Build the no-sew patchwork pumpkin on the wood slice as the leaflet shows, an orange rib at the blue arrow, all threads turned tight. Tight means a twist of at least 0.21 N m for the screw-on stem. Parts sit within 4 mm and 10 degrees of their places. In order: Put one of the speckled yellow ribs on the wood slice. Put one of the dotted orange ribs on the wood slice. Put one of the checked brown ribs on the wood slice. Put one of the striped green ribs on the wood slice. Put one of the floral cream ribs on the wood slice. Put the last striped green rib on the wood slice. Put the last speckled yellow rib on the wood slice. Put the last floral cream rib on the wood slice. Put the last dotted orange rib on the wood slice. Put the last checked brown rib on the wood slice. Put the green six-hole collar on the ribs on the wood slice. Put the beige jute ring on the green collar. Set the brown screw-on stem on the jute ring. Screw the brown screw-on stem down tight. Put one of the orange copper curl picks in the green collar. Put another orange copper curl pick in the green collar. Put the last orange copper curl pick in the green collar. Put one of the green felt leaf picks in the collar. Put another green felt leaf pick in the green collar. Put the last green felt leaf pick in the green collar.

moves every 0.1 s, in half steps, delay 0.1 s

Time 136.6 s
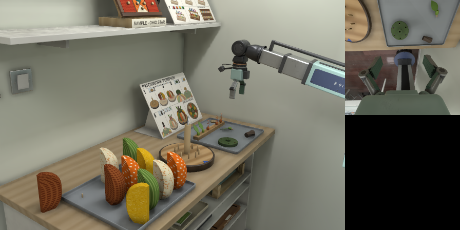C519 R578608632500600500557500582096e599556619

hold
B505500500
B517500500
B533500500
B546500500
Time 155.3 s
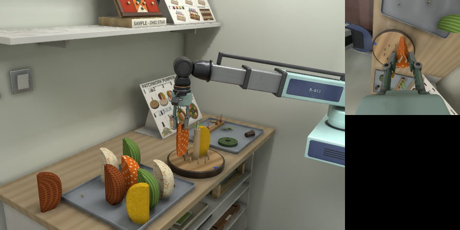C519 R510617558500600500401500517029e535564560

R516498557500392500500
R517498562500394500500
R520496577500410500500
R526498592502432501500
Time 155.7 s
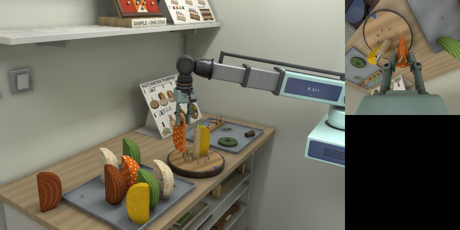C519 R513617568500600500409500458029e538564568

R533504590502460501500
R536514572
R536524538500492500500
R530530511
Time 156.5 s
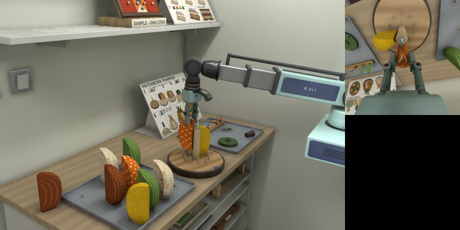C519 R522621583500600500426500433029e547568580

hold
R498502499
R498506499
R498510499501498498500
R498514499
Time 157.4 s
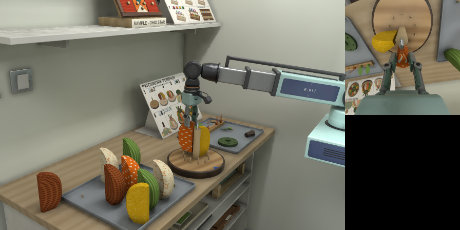C519 R522624582500600500426500432029e546570580

R500514500
R500514500
R500514500
R500514500
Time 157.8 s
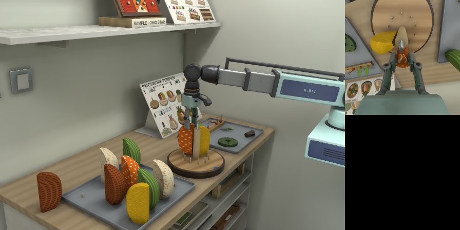C519 R521626582500600500427500432029e546572580

R500514500
R500514500
R500512500500500500510
R500508500500500500509
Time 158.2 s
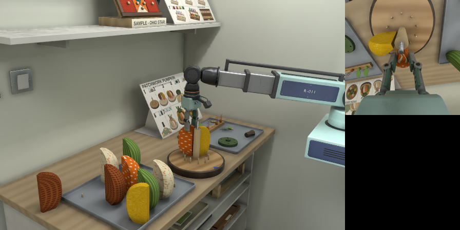C519 R521629582500600500427500432029e546574580

hold
hold
hold
hold
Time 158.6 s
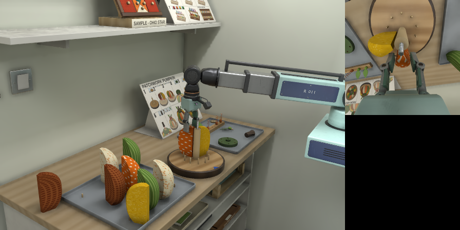C519 R521629582500600500427500432039e546575580

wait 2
R500480500
R499460497
R488450486500504500500
R474452469500512500515
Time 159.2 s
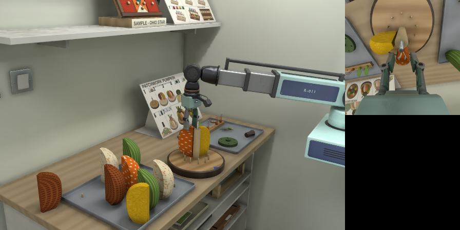C519 R521626582500600500426500432039e546573580

R450466445500534500500
R433482425500556500500
R421492411500578500500
R418498406500592500500
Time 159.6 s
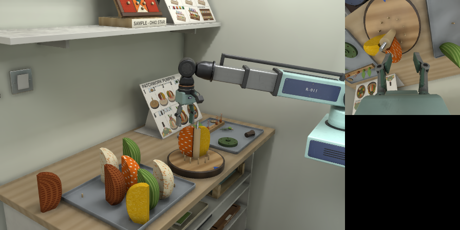C519 R514621574500600500414500448054e540567574

R418498406500602500500
R418498406500606500500
R418498406499608502500
R418498406499608502500
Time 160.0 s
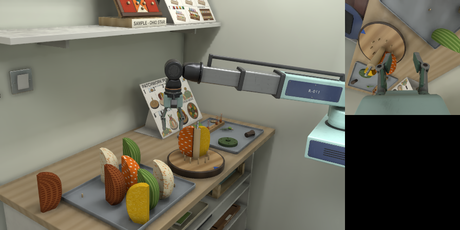C519 R500620559501600500400501501054e527567561

R418500406499608502500
R418500406500608500500
R418500406500608500500
R418498406500608500500
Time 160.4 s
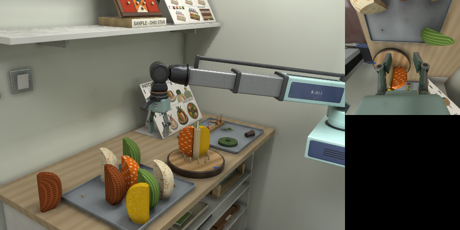C519 R487620544500600500417500556054e514566548

R418498408499608502500
R418498406499608502500
R418498408499608502500
R418498406500608500500
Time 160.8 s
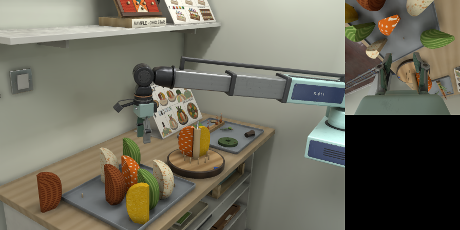C519 R474620529500600501463500593054e500566535

R418498406500608500500
R418498406500606500500
R420498406499600502500
R423502411499588502500
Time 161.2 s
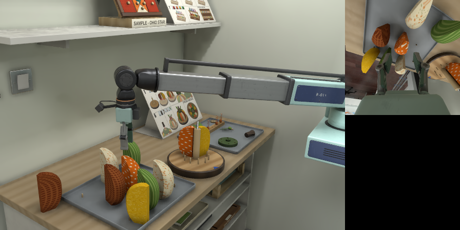C519 R461620514500600501521499598054e487565521

R434518423499568502500
R447536442498546499500
R468548463498526499500
R483548480
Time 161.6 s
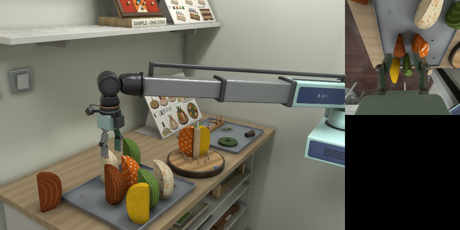C519 R451623502500600500555499584054e475567510

R494534492
hold
hold
hold
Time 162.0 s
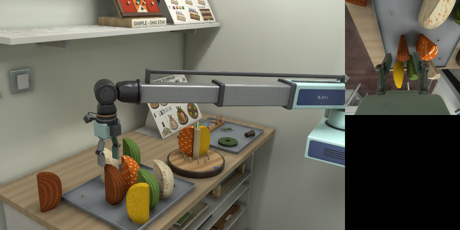C519 R449628501500600500557500582054e473573508

hold
R500518500
R502534501
R502546501
R501544503
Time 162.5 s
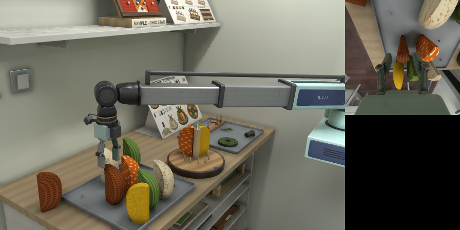C519 R449630501500600500557500582054e473575508

R499530502501500503500
hold
hold
R500502500500500500460
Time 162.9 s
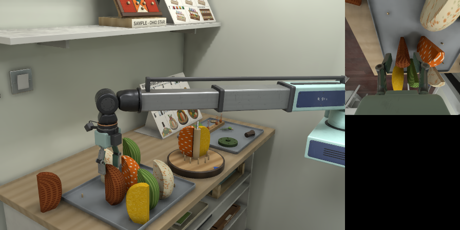C519 R449636501500600500557500582054e474580508

R500500500500500500460
R500500500500500500460
R500500500500500500462
hold
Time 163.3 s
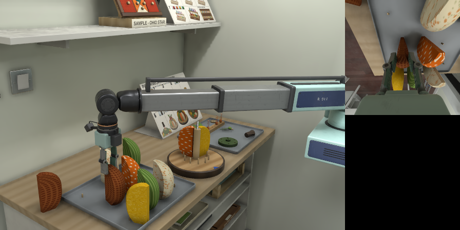C519 R449636501499600500557500582029e474580508

hold
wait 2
R500480500
R500456500
R500422500500504500500
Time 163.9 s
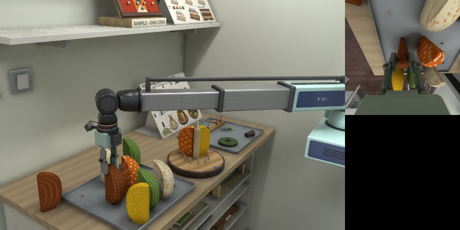C519 R449635501499600500557500582029e474579508

R500392500500508500500
R500368500500526500500
R504354501500546500500
R513352512501566498500
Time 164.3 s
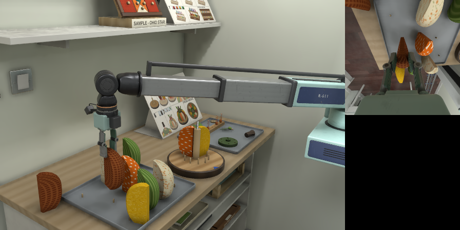C519 R449618501499600500564500577029e474566508

R527362527501580498500
R551396553500586500500
R573434577500590500500
R592478595500592500500
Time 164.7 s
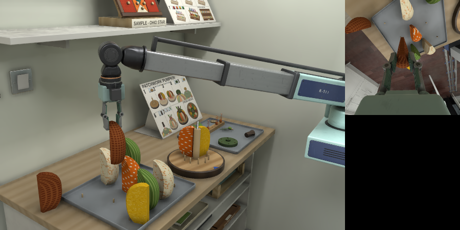C519 R454597506500600501590500544029e477547511

R601510607500596500500
R606530612500596500500
R606538612500598500500
R606542612500598500500
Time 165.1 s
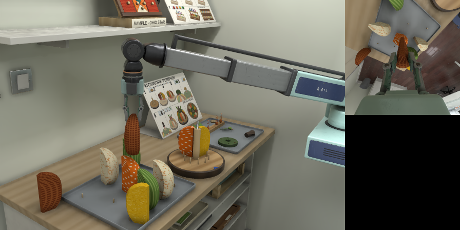C519 R470598523500600500600500493029e492546526

R606542610501598498500
R608542613501598498500
R608544613501598498500
R608544613500596500500
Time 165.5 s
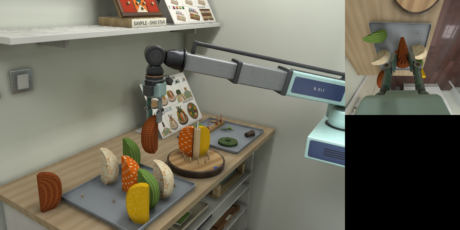C519 R487605540500600500582500442029e509552542

R606544612500588500500
R606542610502568501500
R603542607503546499500
R595544592
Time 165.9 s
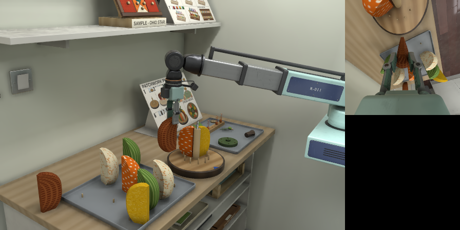C519 R504612558500600500548500412029e527559558

R582546573501512498500
R566544552500504500500
R548538534
R528524517
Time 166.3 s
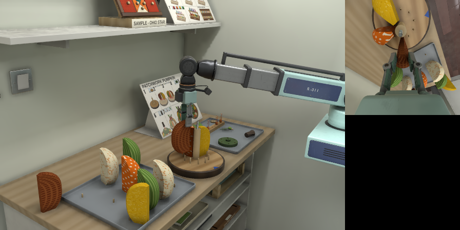C519 R517619570500600500541500409029e540565569

R514512509
hold
hold
hold
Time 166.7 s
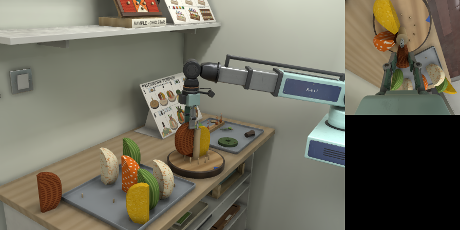C519 R520621571500600500541500409029e544568571

hold
R500502500
R500506500
R499512497
R499514497
R501514498
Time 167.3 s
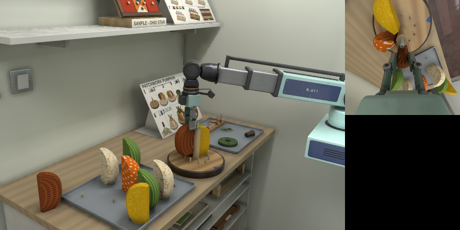C519 R520623571500600500541500409029e544569571

R500514500
R500514500
R500514500
R500514500
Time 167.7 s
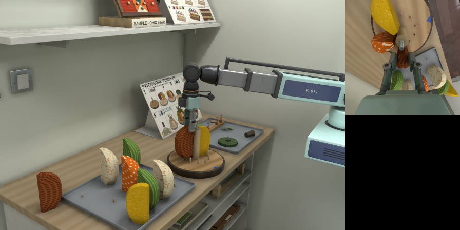C519 R519625571500600500541500409029e544571571

R500514500
R500514500
R500514500
R500514500
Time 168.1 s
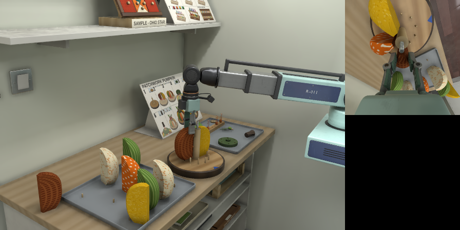C519 R519627571500600500541500409029e544572571

R500516500
R500512500500500500510
R500508500500500500508
hold
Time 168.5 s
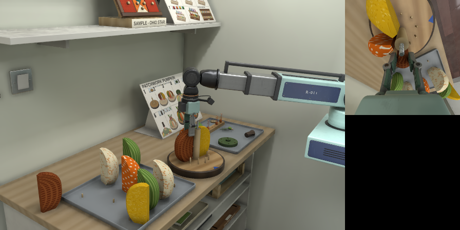C519 R519629571500600500541500409030e544574571

hold
hold
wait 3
R500480500
R498462499
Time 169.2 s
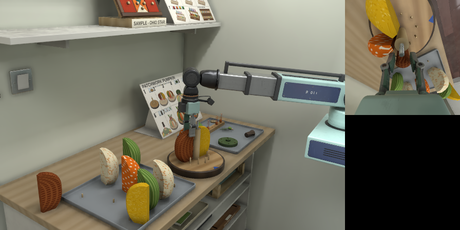C519 R519630571500600500541500409037e544575571

R482450497500492500500
R464452495500482500517
R438466491500460500500
R420480488500438500500
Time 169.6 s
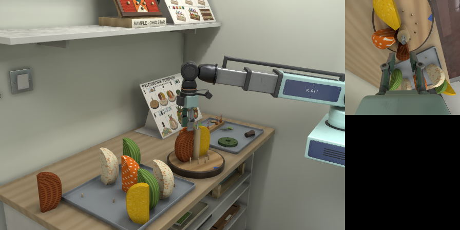C519 R516622571500600500546500411037e542569570

R409492484500416500500
R401496482500404500500
R398498483500398500500
R396498483500396500500
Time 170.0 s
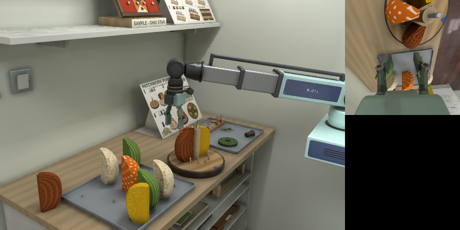C519 R502621568500600500580500440054e529567569

R396498483500396500500
R396498483499396502500
R396496483499394502500
R396496483500394500500
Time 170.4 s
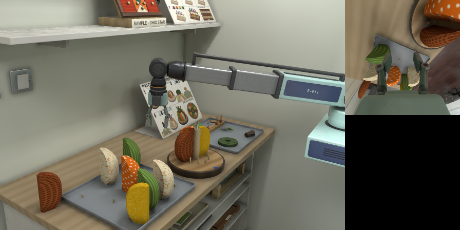C519 R485620566500600500600500493054e512566566

R396496483500394500500
R396498483500396500500
R402498485500402500500
R409502484500410500500
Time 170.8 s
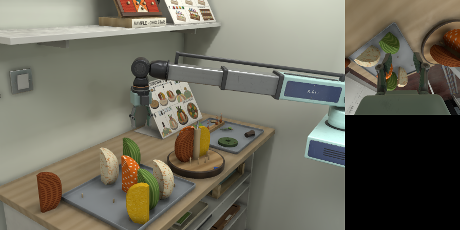C519 R469620563500600500587500549054e496566564

R423518487500426500500
R436536489500444500500
R458546493499464502500
R478548497
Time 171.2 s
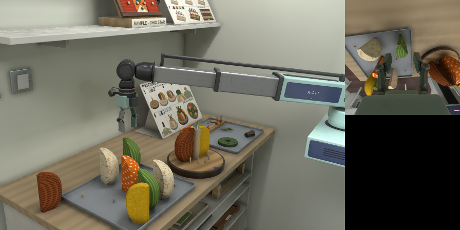C519 R457623561500600500561499579054e482567562

R492534500
hold
hold
hold
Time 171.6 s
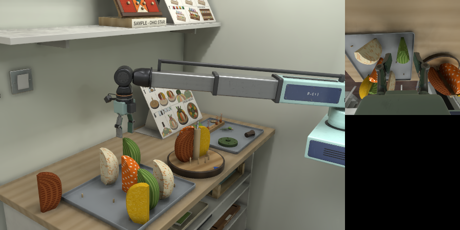C519 R455628561499600500557500582054e480573562

hold
R500510500499500497500
R500520500499502497500
R500526500
R500526500
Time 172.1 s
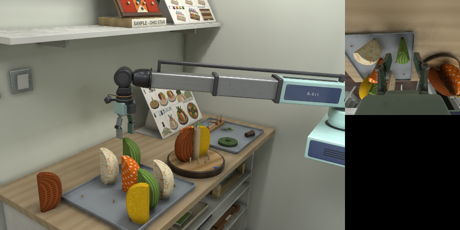C519 R455629561500600500557500582054e480574562

R500518500
hold
hold
R500500500500500500460
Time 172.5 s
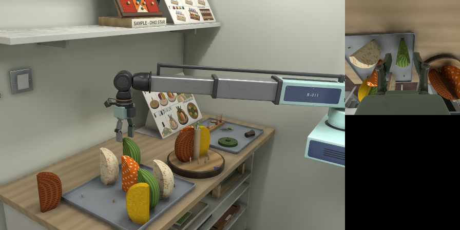C519 R455633561500600500558500582054e480577562

R500500500500500500460
R500500500500500500460
R500500500500500500460
R500500500500500500470
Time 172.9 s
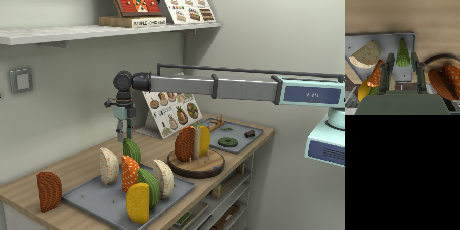C519 R455633561500600500558500582029e480577562

hold
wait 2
R500478500
R503454503
R512434514500498500500
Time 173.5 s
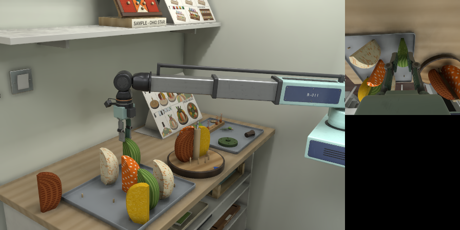C519 R455632561500600500558500582023e480577562

R524430530500492500500
R545444558500470500500
R565460581500446500500
R577474597500420500500
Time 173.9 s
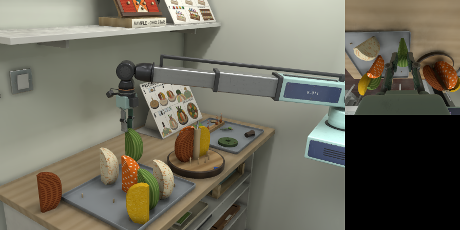C519 R458622565500600500553500585023e483567565

R583480605500402500500
R583480603500392500500
R588480602500388500500
R591480597502386501500
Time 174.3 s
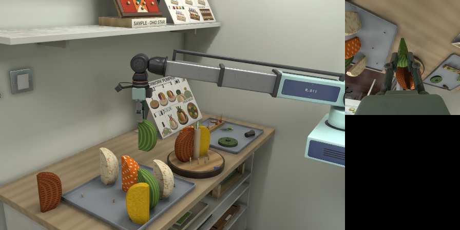C519 R471618581500600499508501600023e495564579

R598480591502386501500
R605480580503384499500
R612478570501384498500
R618478557501384498500
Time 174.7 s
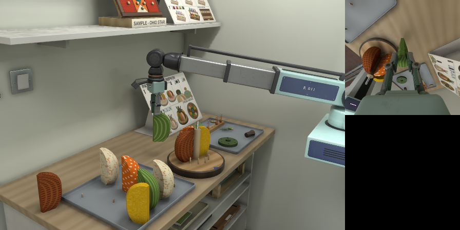C519 R486615596500600500448500585023e510562592

R625480549500386500500
R628482533500386500500
R629488515500388500500
R625502476500404500500
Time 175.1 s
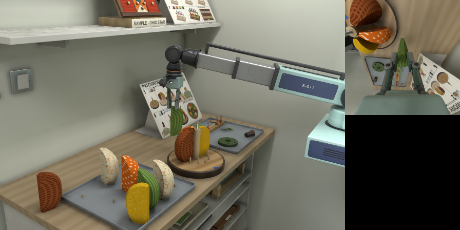C519 R505612604500600500408500538023e529559599

R613518441500424500500
R583530413500452500500
R553536401
R530534411
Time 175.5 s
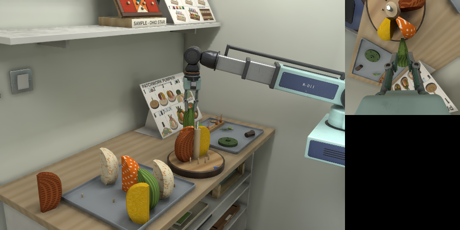C519 R523613597499600500400499493023e548561593

R515528429
R507518456500500500500
hold
hold
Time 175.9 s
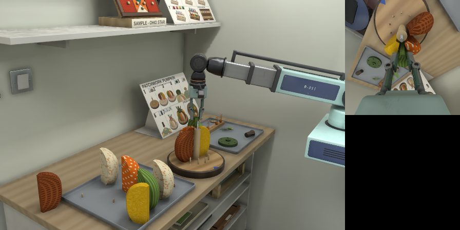C519 R527618585500600501401500489023e552565582

hold
R501500498
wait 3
R501502498
R501504496
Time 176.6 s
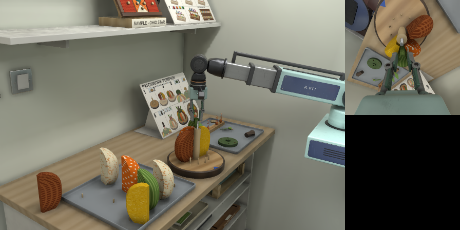C519 R527618584500600501401500489023e552565581

R502508494
R502510494
R501512496499500497500
R501514498
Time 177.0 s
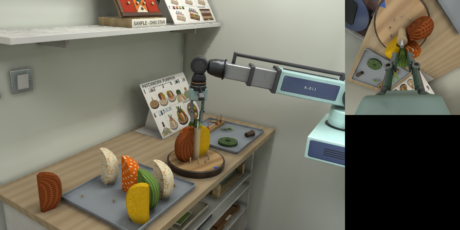C519 R528619583500600501401500489023e552566580

R501514498
R500514500
R500514500
R500514500
